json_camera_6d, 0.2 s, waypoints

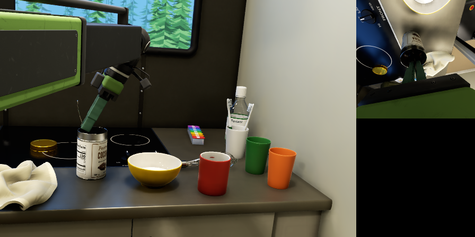R -239 18 1063, -51 86 9, 24 24 -94, 8. Camera 416, 8 -97 -23
{"arm": {"position": [-0.239, 0.018, 1.063], "rotation": [0.826, 0.456, 0.331, 0.244, 0.240, -0.940], "gripper": 0.008}}

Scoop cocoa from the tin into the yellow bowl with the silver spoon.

{"arm": {"position": [-0.239, 0.018, 1.063], "rotation": [0.826, 0.456, 0.331, 0.244, 0.240, -0.940], "gripper": 0.001}}
